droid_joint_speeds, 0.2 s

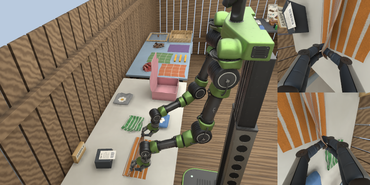R joints -30 12 61 -1 -71 31, 554 -3 70, 67 0 -74, 74 0 67, 0, tips 0 -4 145, 12 1 148, -12 3 146. L joints 14 4 71 1 -74 -14, 555 313 69, 67 -1 -75, -75 0 -67, 0, tips 0 5 145, 12 -2 147, -12 -2 147. Torso joints 835. Base. Camera 214 1161 1299, 24 -79 -56, -97 -24 -7

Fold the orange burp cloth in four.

[-0.07, -0.12, 0.05, 0.03, 0.01, 0.06, 1.00, 0.000, 0.000, 0.000, 0.000, 0.000, 0.000, 0.000, 0.000, 0.000, 0.03, -0.14, 0.05, -0.03, 0.05, -0.02, 1.00, 0.000, 0.000, 0.000, 0.000, 0.000, 0.000, 0.000, 0.000, 0.000, 0.000, 0.000, 0.000, 0.00]
